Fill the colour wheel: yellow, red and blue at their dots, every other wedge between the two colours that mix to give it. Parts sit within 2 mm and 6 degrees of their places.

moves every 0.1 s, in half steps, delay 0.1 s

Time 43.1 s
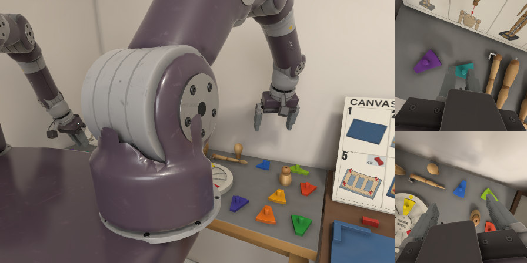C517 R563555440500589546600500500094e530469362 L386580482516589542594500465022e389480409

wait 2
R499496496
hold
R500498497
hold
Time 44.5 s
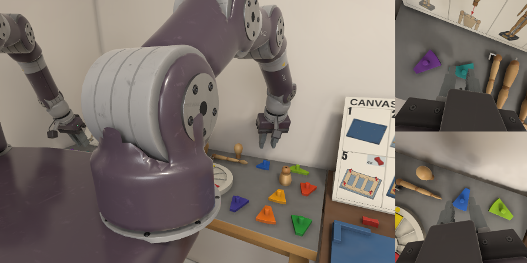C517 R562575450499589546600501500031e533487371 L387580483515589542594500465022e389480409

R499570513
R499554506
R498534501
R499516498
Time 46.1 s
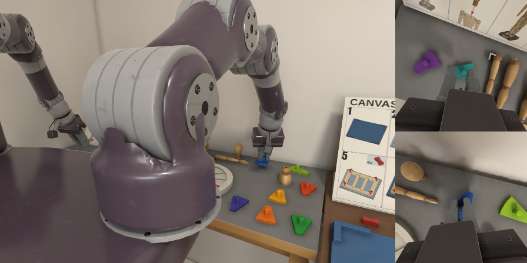C517 R560584450504589546599500490011e531494374 L387580483516589542594500465022e389480409

R437454437497524502500
R429462438495524504500
R425470441496524505500
R424478444496524505500
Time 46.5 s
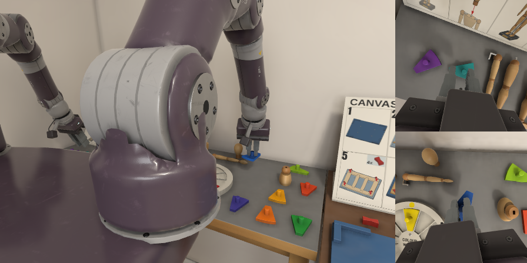C517 R546574437511589543596502471011e522474368 L386580482516589542594500465022e389480409

R434484457497520502500
R443488470498516504500
R450490479500514503500
R442490478498516501500
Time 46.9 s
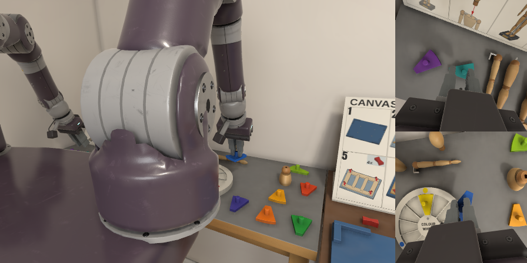C517 R532571428515590540591504458011e513464365 L386580483516589542594500465022e389480409

R425490476498522501500
R409492480498524504500
R402498488499524506500
R399506494499526506500
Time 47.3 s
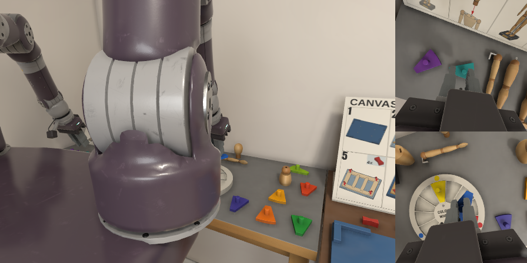C517 R515570424520591537583504444011e501466357 L386580482516589542594500465022e389480409

R401512503499526506500
R404518508499524506500e447524522
R407528511499524506500e446530532
R419536515501524504500e452542533 Le500500500
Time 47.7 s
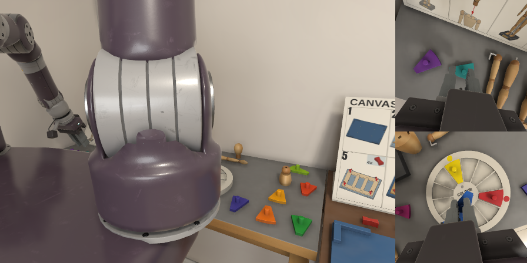C517 R494573425525592531571505429011e489470358 L386580482515589542594500465022e389480409

R442546513501524504500
R468544506501520504500
R487524502501512504500
hold
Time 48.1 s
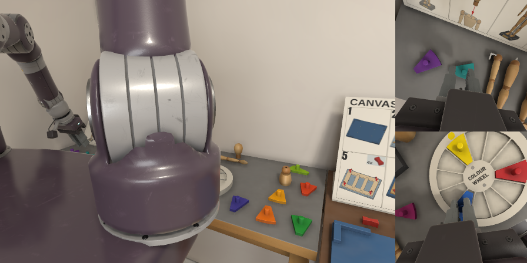C517 R483582428527592527558506419011e480480364 L386580483515589542594500465022e389480409

hold
hold
R502518496
R504532495497500500500
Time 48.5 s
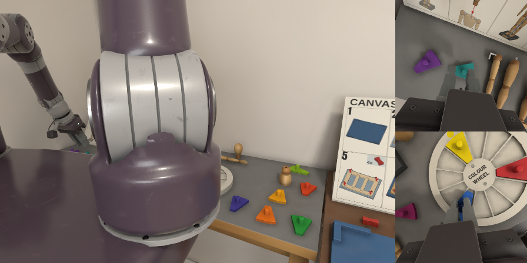C517 R483582428527593527557507418011e480480364 L386580482516589542594500465022e389480409

R508524494
R512508496499500496500
R508504497500500490500
R500504497499500486500
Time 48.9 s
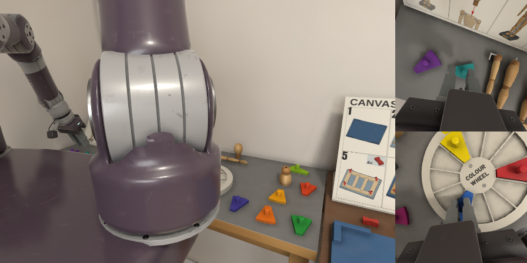C517 R485587428529592525558504418011e480484366 L386580482516589542594500465022e389480409

R498504497501500484500
R499504498502500489500
R499502498501500494500
hold
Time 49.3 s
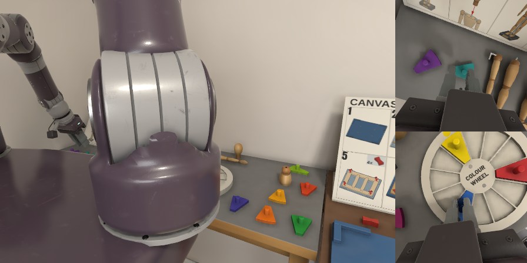C517 R484588427538589526558499418011e477487366 L386580482516589542594500465022e389480409

hold
R499500498500500500511
hold
hold
R502500499
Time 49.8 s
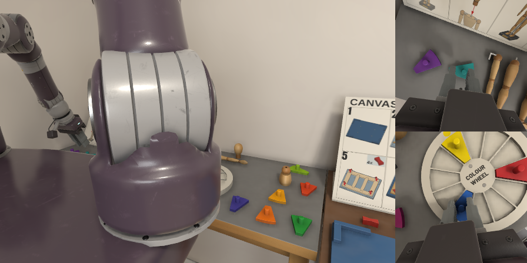C517 R484588427538589525558499418022e476488366 L386580482516589542594500465022e389480409

R500486503500494500500
R493462510500484500500
R482442526501476502500
R471440541501474502500
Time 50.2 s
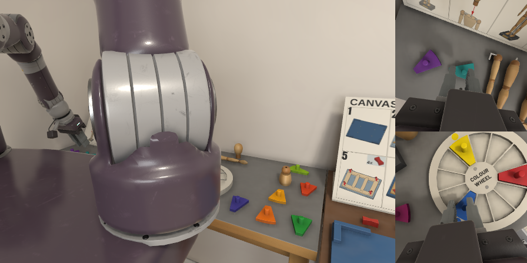C517 R483583430536589529564499423023e477485365 L386580483516589542594500465022e389480409

R462446553500474500500
R456456562500474500500
R454466566502474499500
R452474567502474499500
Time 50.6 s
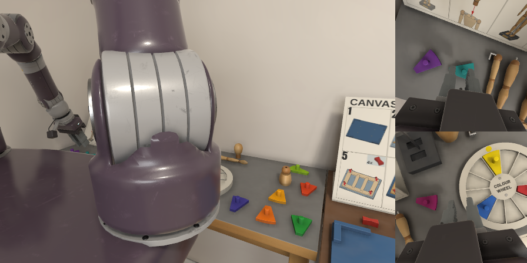C517 R474573442529589535578499437023e475481367 L386580482516589542594500465022e389480409

R449484569503472500500
R449498569501472502500
R457518559501474502500
R469538542503474500500
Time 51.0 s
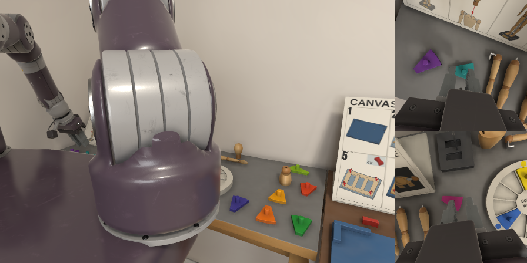C517 R463571458522589540589499455023e471487374 L386580482515589542594500465022e389480409

R482538523503478500500
hold
hold
hold
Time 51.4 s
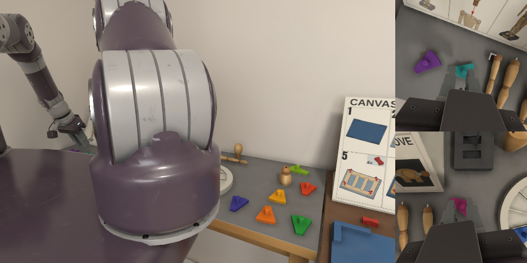C517 R459577462517589543594499465023e470496378 L386580483516589542594500465022e389480409

R500500497
hold
hold
R500532497501500502508
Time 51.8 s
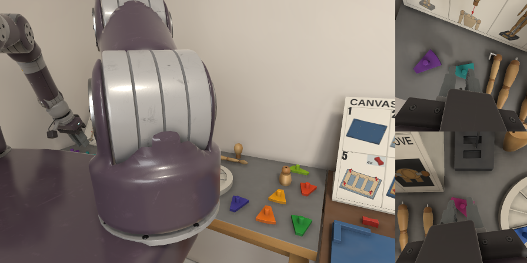C517 R459577462516589544594500465023e470496378 L386580483516589542594500465022e389480409

R499564498
R499562498
R499544498
R500522497
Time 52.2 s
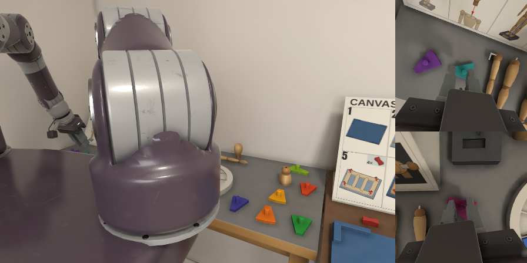C517 R459588462516589543594500465023e470504379 L386580483516589542594500465022e389480409

hold
R500498497
hold
hold
hold
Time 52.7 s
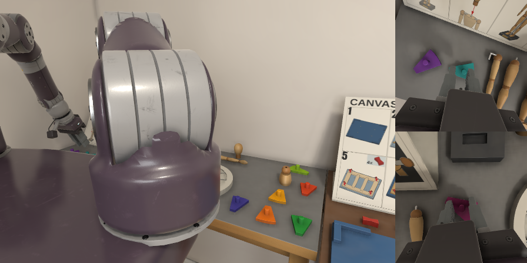C517 R458590462516588544594500465031e470506379 L386580482516589542594500465022e389480409

R500498497500500500469
hold
hold
hold
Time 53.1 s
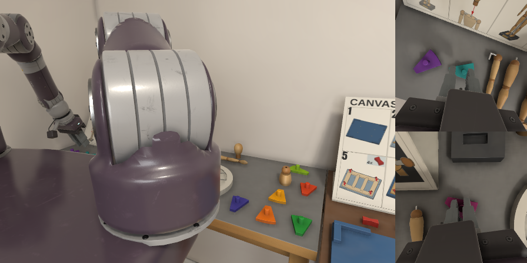C517 R458590462516589544594500465012e470506379 L386580482516589542594500465022e389480409

R507484492500504500500
R515460484499512498500
R526442468498518497500
R541440445496520498500
R554448431494520499500
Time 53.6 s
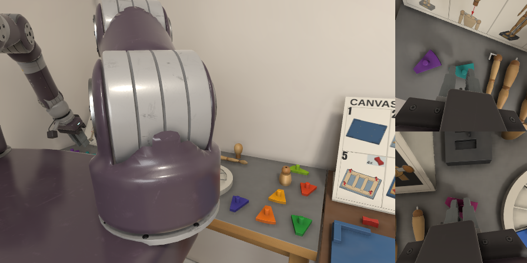C517 R461584459520589542591499459012e470499378 L386580483516589542594500465022e389480409

R562458425493520498500
R564468421493522498500
R564476418493522498500
R566484417495520496500
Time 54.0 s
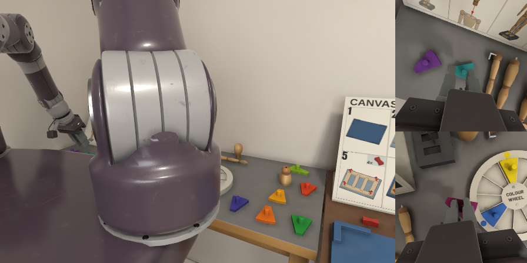C517 R473575444526589536584497446012e475482369 L386580482516589542594500465022e389480409

R564490418496520498500
R564496418494522499500
R566502417494522499500
R564512418494520499500
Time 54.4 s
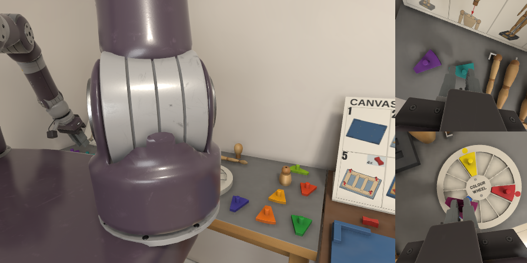C517 R487572427532590529575495434012e481473360 L386580482516589542594500465022e389480409

R561526421494520499500
R550538433494520499500
R536548454494520499500
R522542472494516499500
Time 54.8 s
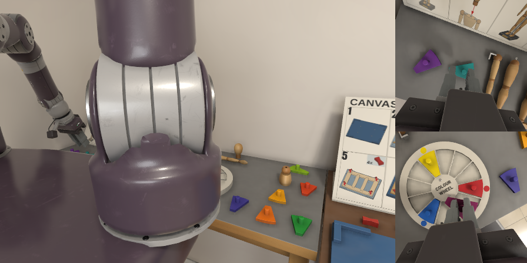C517 R500578411536591521564493424012e487472355 L386580482516589542594500465022e389480409

R508520487
R501504494500502500500
R500498497
hold
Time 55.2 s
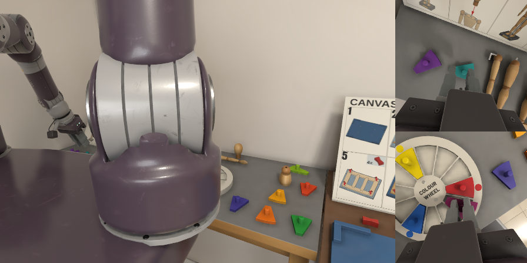C517 R502583408538591516559490420012e487476357 L386580483516589542594500465022e389480409

R501504502
R501516504499498498500
R502520506
R502510509503500500500
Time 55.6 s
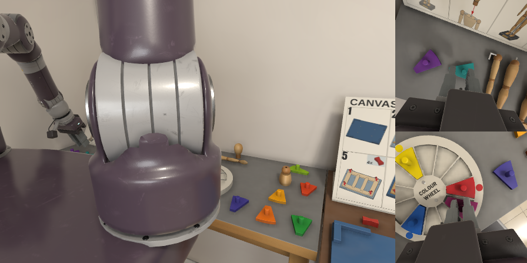C517 R502585408538591516559489420012e487477358 L386580482516589542594500465022e389480409

R502504506508500501500
R500502500513500501500
R500502497514500499500
R499504496513500501500
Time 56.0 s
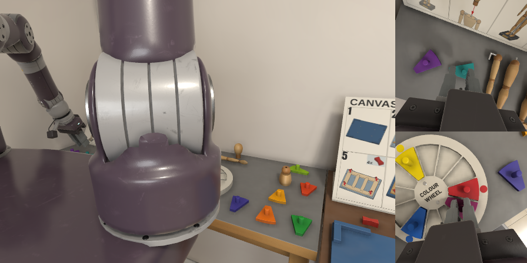C517 R503587410538590520559493419011e487479357 L386580482516589542594500465022e389480409

R499504496510500500500
hold
hold
hold
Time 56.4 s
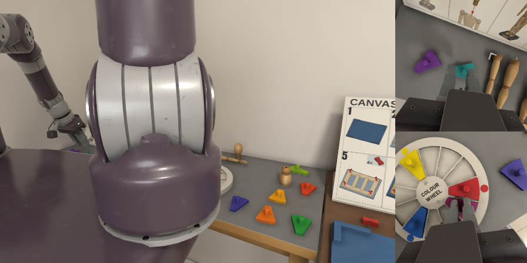C517 R502588410538588527559499419011e487481354 L386580482516589542594500465022e389480409

R502502496500500500511
hold
hold
hold
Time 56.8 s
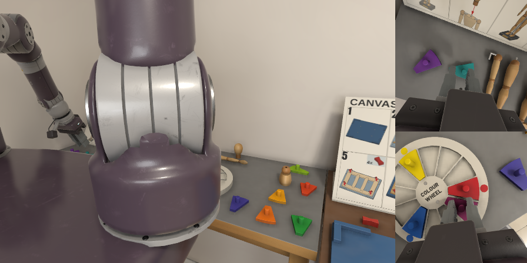C517 R502588409539588527559499419022e487481354 L386580482516589542594500465022e389480409

R505486494500506503500
R515462487500518503500
R532446476500528503500
R552444462498530504500
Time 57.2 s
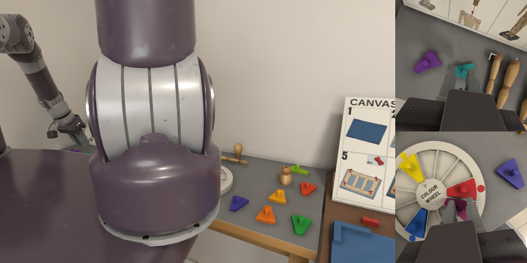C517 R504585408539589524554500416022e488478353 L386580483516589542594500465022e389480409

R566450452497532502500
R574460448497532502500
R577472446498532501500
R579478445498532501500
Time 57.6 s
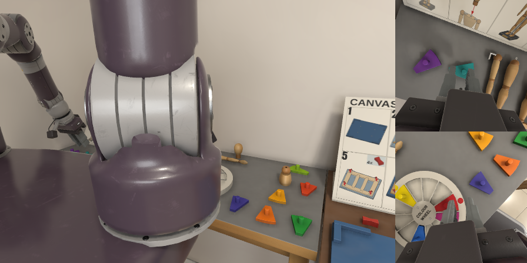C517 R516574400541590515533500406022e494469347 L386580482516589542594500465022e389480409

R579486442500532503500e533482488
R579494442500532503500e537484493 Le500500503
R577506443498530501500
R576520444498530501500
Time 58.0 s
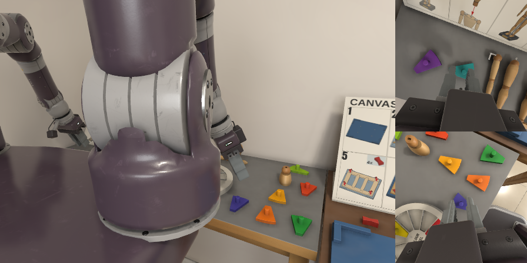C517 R533571389541591505510501401022e501464344 L386580483516589542594500465022e389480410

R565532453500532503500
R544544465500532503500
R523540478500524500500
R509520488
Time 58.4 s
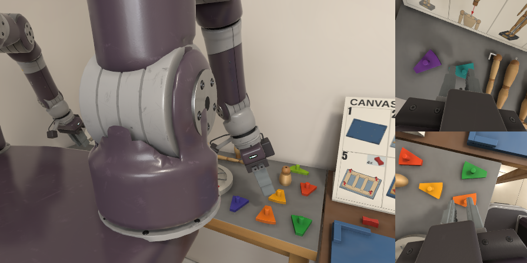C517 R546578379538592495487500401022e509468345 L386580482516589542594500465022e389480410

hold
R500498497
hold
R500512497500500500508
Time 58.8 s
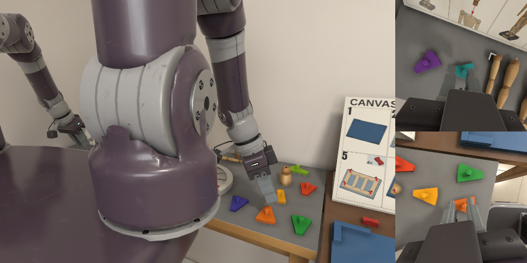C517 R547581378539592493483500402022e510471346 L386580482516589542594500465022e389480410

R496534495
R495542494
R498536494
R499522496
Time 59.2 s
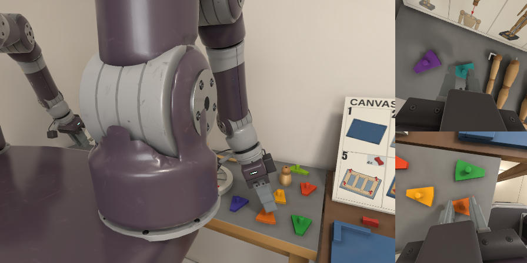C517 R546587378539592493483500402030e510475347 L386580482516589542594500465022e389480410

R500508497
R500500500
hold
hold
hold
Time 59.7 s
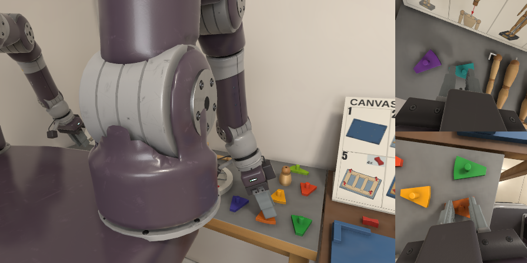C517 R546590378539592493483500402030e511477348 L386580482516589542594500465022e389480410

R500498497501500502469
hold
hold
hold
R500496500500498500500
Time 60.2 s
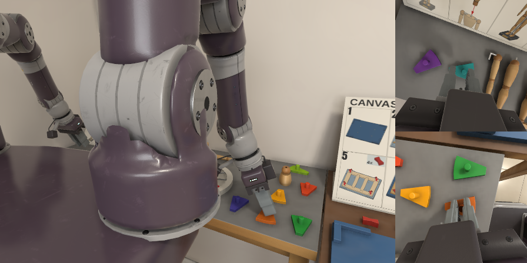C517 R546590378538592494483500402012e511477348 L386580482516589542594500465022e389480410

R498482504499486498500
R497468510497472500500
R493464515497464500500
R489466523498464501500
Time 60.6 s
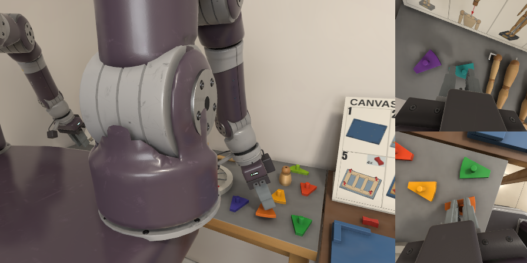C517 R546585379539592498497499400012e510474347 L386580482516589542594500465022e389480410

R486470528498464501500
R486474532497464500500
R485478533497464500500
R483480535497464500500
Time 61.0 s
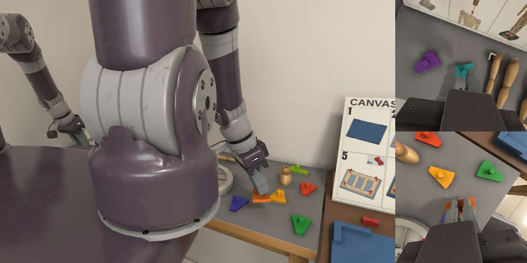C517 R543579386538592507524498403012e508469345 L386580482516589542594500465022e389480410

R482482536497464500500
R482484536497464500500
R482488536498464501500
R483490537498464501500
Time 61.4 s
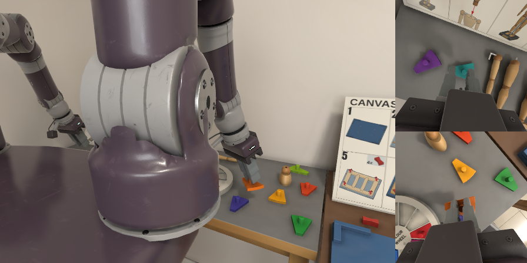C517 R538576394535592515550495414012e506466347 L386580482516589542594500465022e389480410

R483490537499464498500
R482490536499464498500
R480492537499464498500
R480494537499464498500
